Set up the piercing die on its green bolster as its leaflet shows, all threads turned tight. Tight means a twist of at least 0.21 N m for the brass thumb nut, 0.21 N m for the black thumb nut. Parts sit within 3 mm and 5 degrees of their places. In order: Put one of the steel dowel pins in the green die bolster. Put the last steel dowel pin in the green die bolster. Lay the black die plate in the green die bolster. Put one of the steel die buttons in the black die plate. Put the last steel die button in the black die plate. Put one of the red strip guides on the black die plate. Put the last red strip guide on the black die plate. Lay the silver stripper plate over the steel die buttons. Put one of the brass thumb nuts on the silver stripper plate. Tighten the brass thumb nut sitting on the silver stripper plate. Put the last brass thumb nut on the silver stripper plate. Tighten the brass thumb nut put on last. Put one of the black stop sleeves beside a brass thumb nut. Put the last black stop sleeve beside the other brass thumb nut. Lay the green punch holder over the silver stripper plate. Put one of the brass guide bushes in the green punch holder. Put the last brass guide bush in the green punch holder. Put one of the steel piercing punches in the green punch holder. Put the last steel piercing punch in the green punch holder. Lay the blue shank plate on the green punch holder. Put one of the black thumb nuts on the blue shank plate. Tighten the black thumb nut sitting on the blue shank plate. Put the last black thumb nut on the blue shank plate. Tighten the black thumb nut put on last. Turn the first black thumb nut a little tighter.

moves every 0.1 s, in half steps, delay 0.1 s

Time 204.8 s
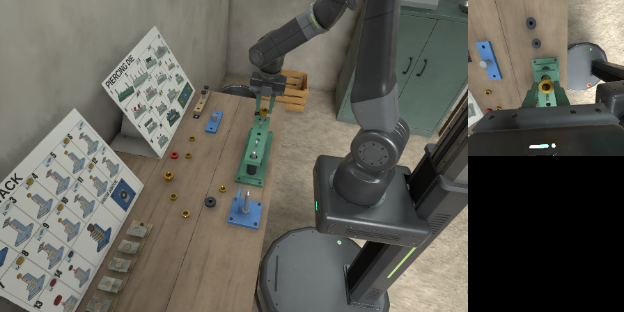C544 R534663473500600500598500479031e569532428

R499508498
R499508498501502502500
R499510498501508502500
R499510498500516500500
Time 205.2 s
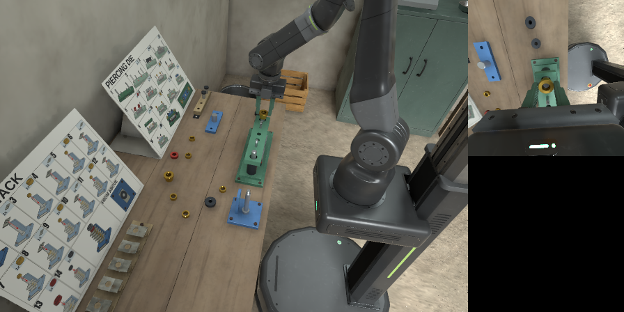C544 R534666473500600500598500479031e568533428

R499506498500526500500
R499504498501534502500
R499504498499538503500
R499506498498538501500
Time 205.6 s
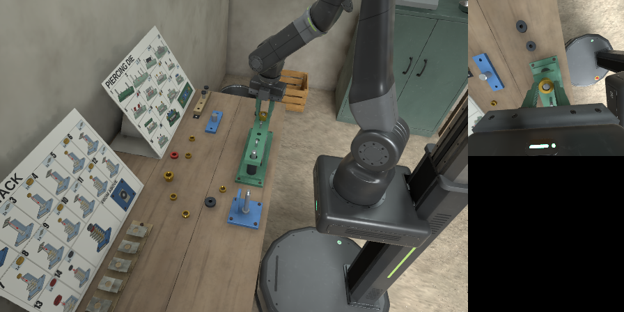C544 R534668473500600501591500458031e567534429

R499506498500538500500
R499506498500536500500
R499508498501534502500
R499510498500528500500
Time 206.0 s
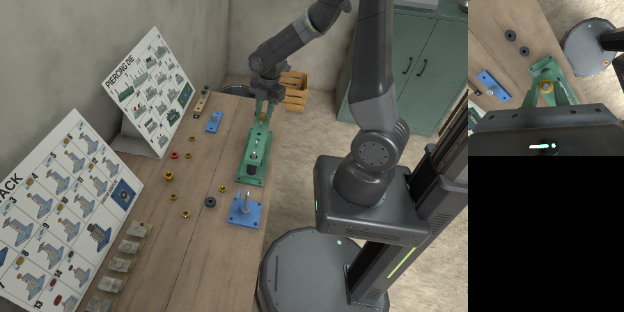C544 R534669473500600500576500435031e566534430

R499510498500518500500
R499510498500510500500
R499508498501508502500
R497506499
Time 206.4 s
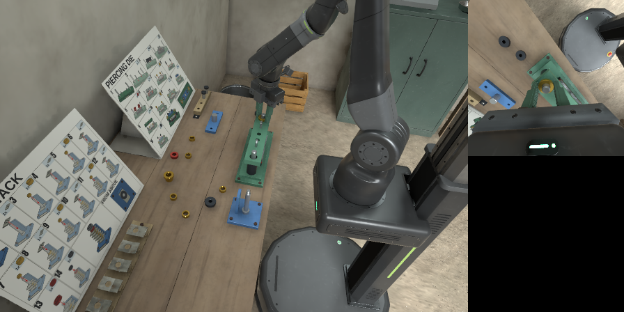C544 R534671473500600500568500426031e564535431

hold
hold
R499500498500500500510
R499498498500500500508
R499486498
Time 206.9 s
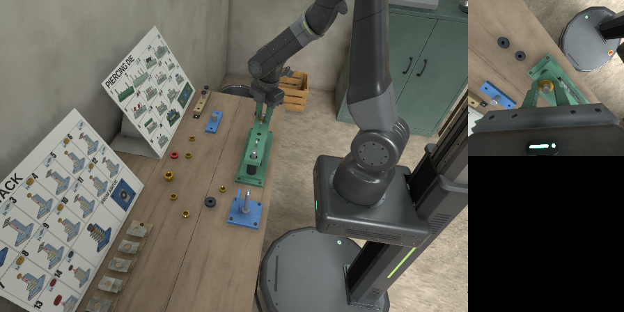C544 R534672473500600500567500426031e563535432

R497470495
R480454484
R462452470500500500503
R442470456
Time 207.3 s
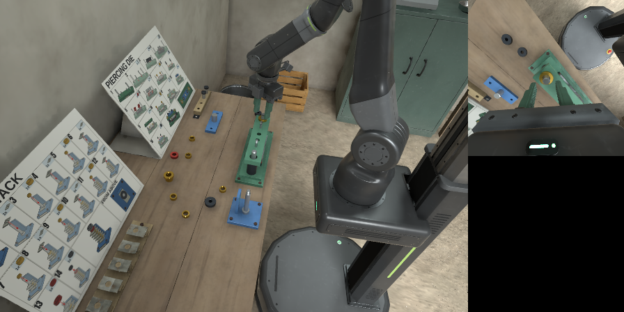C544 R531665470500600500567500426039e567533428

R426494447
R419512440
R418520438
R419522440
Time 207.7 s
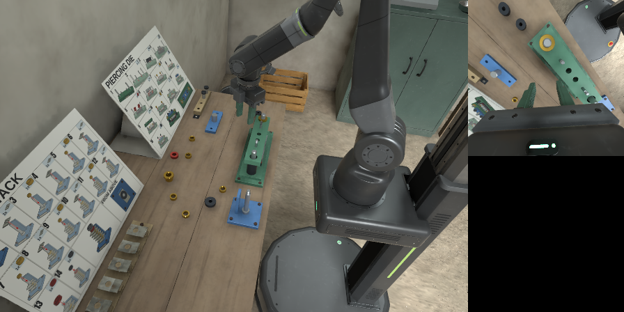C544 R515664459501600501567500426042e562534422

R418522441
R418522441
R418522441
R419522440
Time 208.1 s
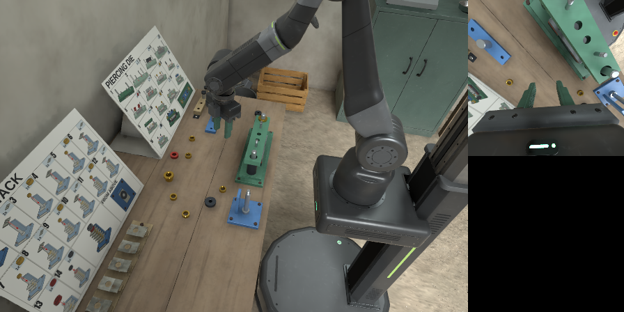C544 R497669446501600501567500426042e550539418

R419522440
R419522440
R418520441
R418520441
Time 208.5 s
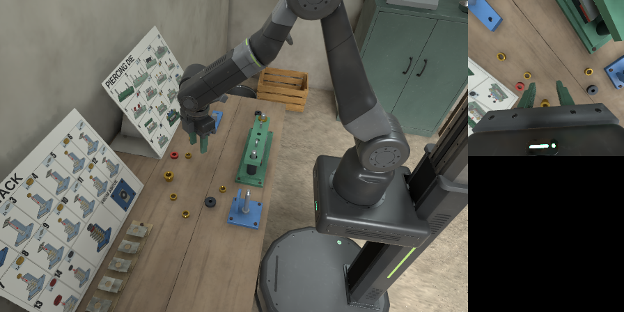C544 R481673435501600501567500426042e538546412

R420522442
R429530448
R443536458
R467538474
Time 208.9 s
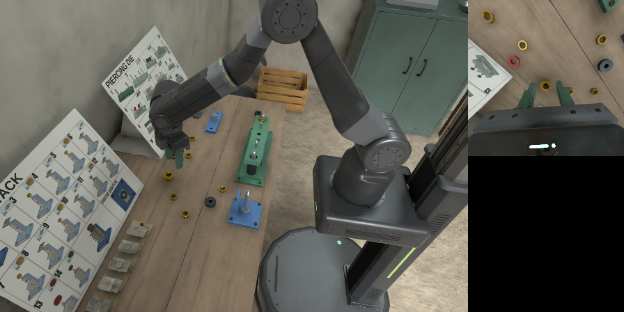C544 R462680421501600500567500426042e527555406

R486532490
R499518498
R503504501498500501500
R503498501
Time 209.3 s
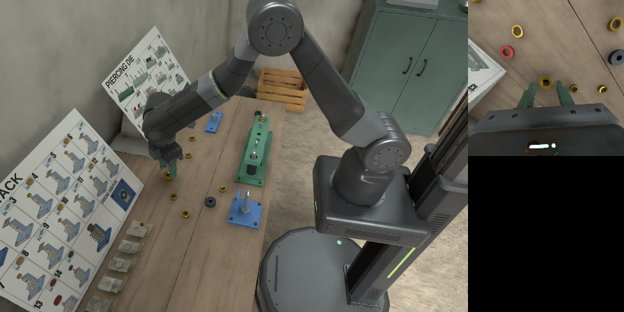C544 R459686419501600500567500426042e521560404

hold
hold
hold
R501498502
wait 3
R503504501
R503510501
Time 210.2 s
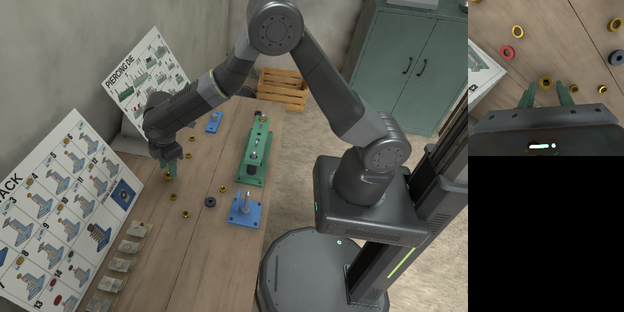C544 R459686419500600500567500426042e521560404

R503514501501500502500
R503516501
R503516501
R501512502
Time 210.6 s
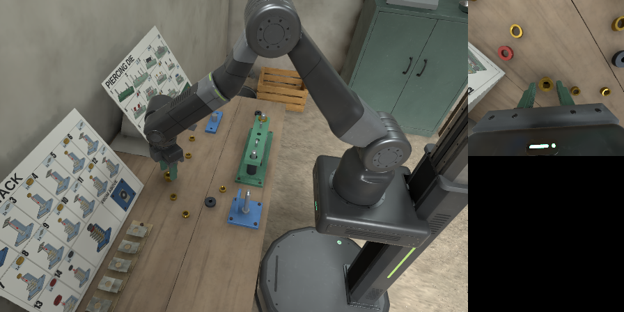C544 R459689419500600500567500426042e520561404

hold
R502500499
R502498499500500500480
hold
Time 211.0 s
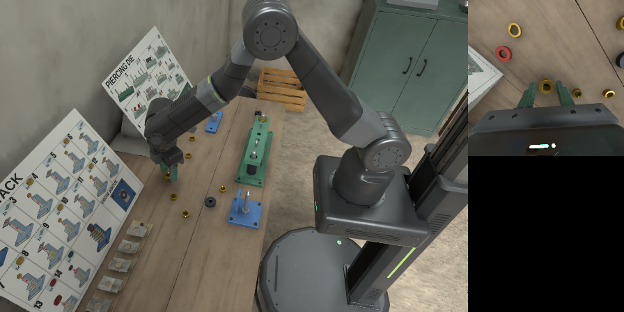C544 R459690419500600500567500426042e519563404

hold
hold
hold
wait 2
R503492501
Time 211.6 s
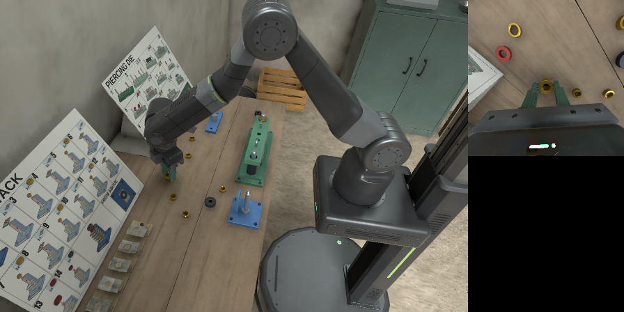C544 R459690419500600500567500426031e519563404

R506482501
R523458502
R544440503
R568432507
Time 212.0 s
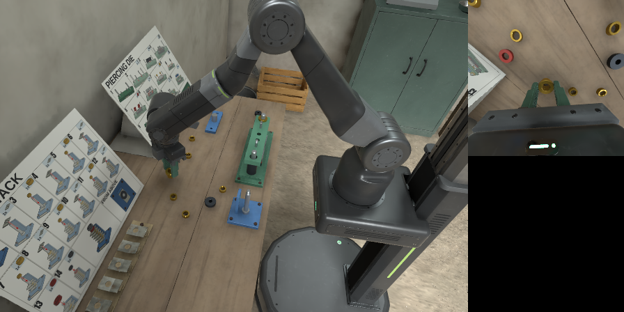C544 R462684420500600500567500426031e522559404

R587438511
R596442510
R598444509
R596444510
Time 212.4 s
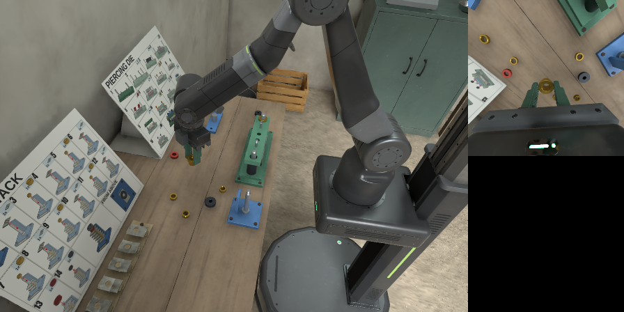C544 R478673421499600500567501426031e538545405

R597442512
R597442512
R598444509
R595446508
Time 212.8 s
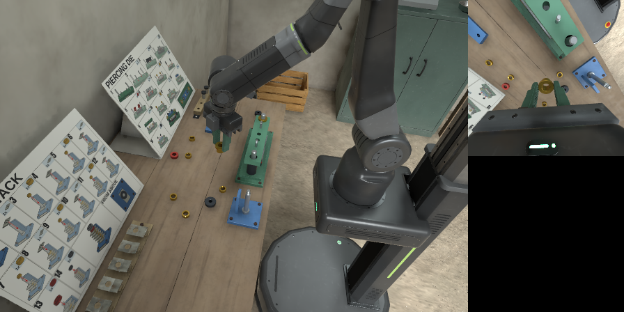C544 R501659424499600500567501426031e559534406

R594456509
R585488510
R571522507
R543538504
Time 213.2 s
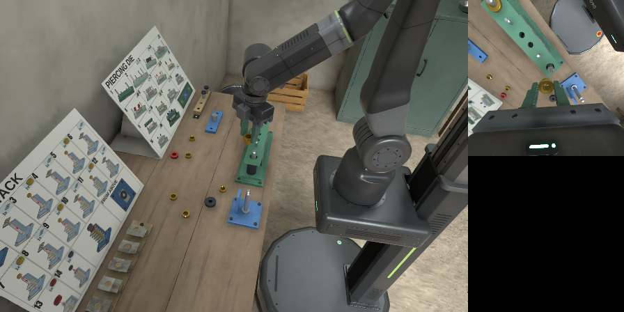C544 R520654426499600500567501426031e579527406

R518536503
R506522501
hold
hold
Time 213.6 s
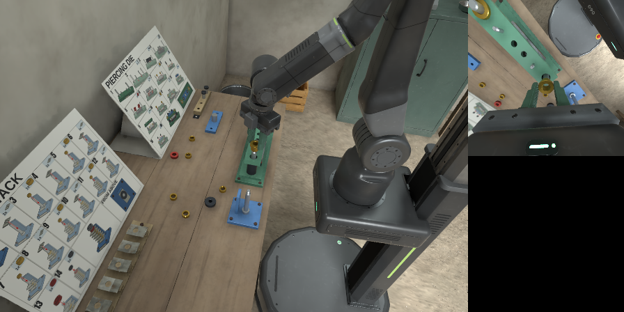C544 R524660426500600500567500426031e577528407

hold
hold
R500500500
R497500499
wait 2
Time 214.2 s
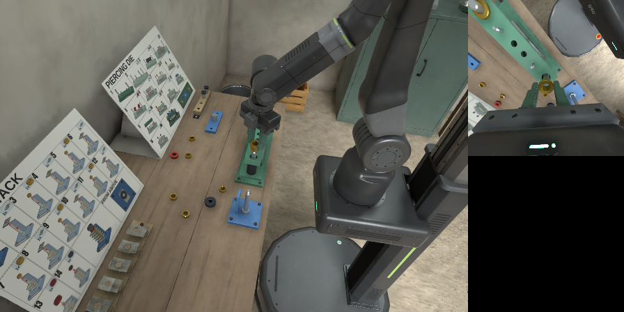C544 R524660426500600500567500426031e577528407

hold
R502502499
R503506501
R501508502
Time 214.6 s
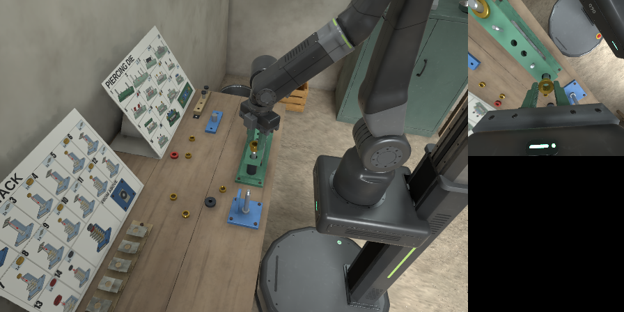C544 R524661426500600500567500426031e576528407

R500510500
R502510499
R502510499
R500510500
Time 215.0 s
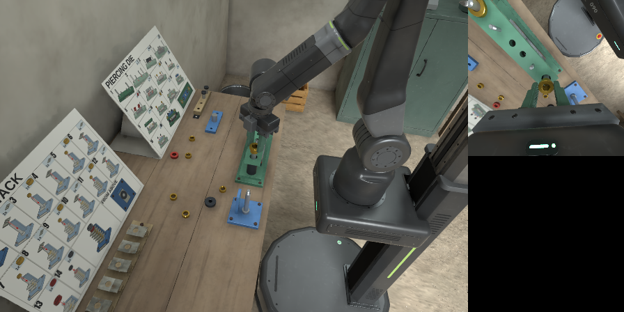C544 R524663426500600500567500426031e574529407

R500510500
R500510500
R500510500
R500510500500498500500
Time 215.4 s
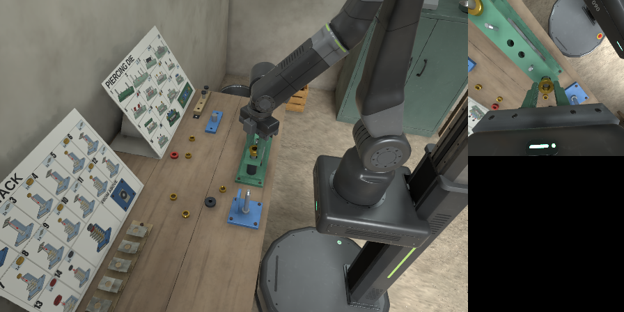C544 R524665426500600500567500426031e572529407

R500510500500492500500
R500508500498482501500
R500506500498472501500
R500506500500466500500
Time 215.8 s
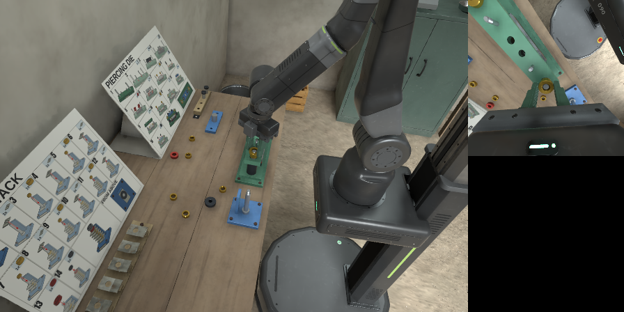C544 R524667426500600499574500432031e569530407

R500506500500464500500
R500504500500464500500
R500504500500464500500
R500506500500464500500
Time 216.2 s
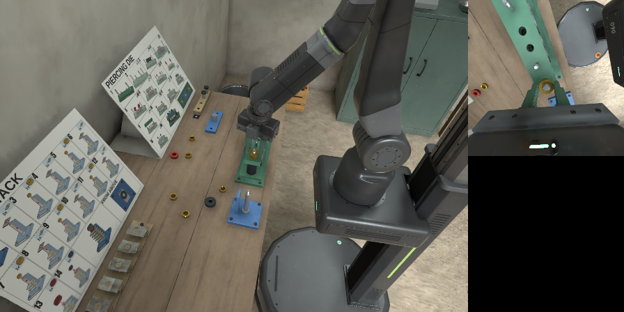C544 R524668426500600499587500451031e568530408

R500508500500466500500
R500508500500472500500
R500510500501482502500
R500510500501492502500
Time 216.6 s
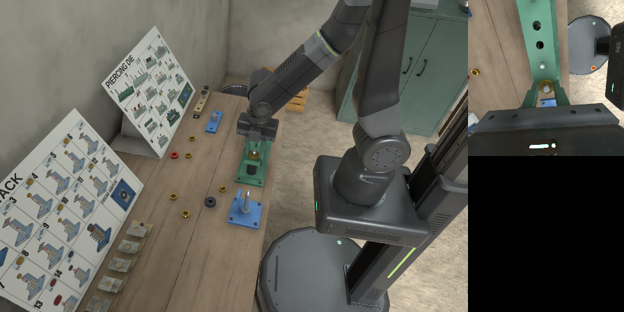C544 R524670426501600500597499476031e566531408

R500510500500496500500
hold
R500502500500498500500
hold
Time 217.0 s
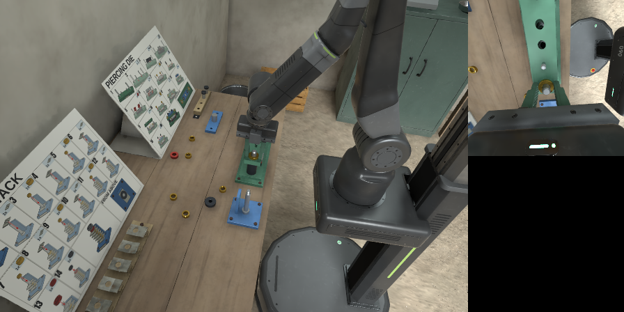C544 R524672426500600500598500479031e564532408

hold
R500500500
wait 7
R500500500500500500510
R500500500500500500508
R500502500
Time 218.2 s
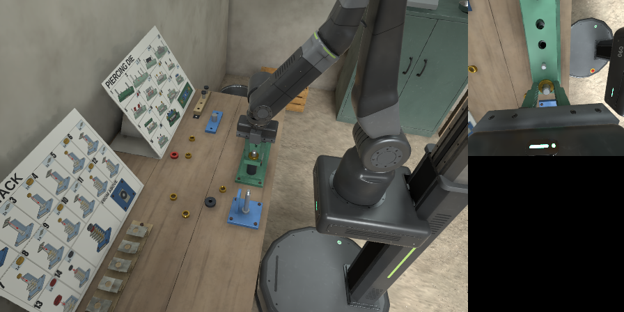C544 R524672426500600500598500479031e564532408

hold
hold
R500488500
R501472502
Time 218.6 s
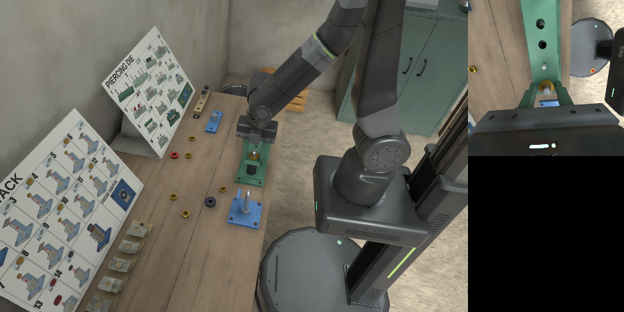C544 R524672426500600500598500479039e563532408

R495458518
R483452541500500500491
R471466566
R464488585
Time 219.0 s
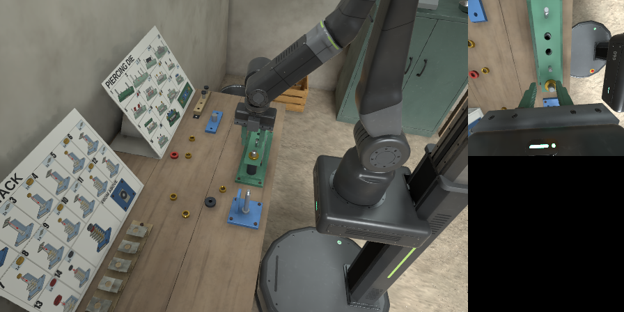C544 R521663432500600500598500479039e570530409

R458504595
R456510599
R456510599
R456510599
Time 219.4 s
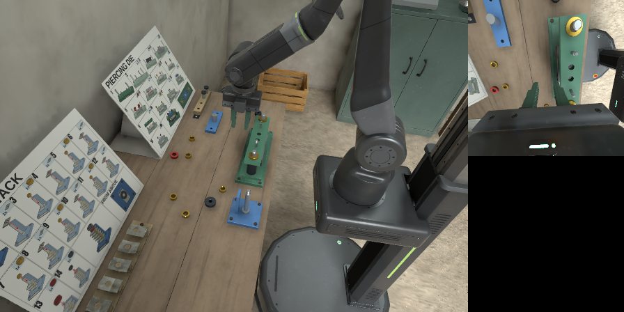C544 R512664453501600499598499479030e562533418

R456510599
R458512598
R458510598
R456510599
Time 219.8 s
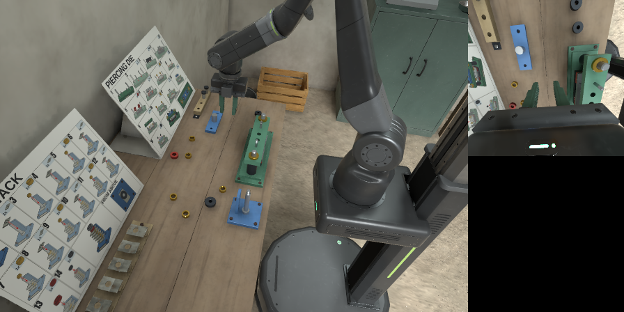C544 R502666474501600499598499479030e551540430

R458510598
R458510598
R458510598
R458510598
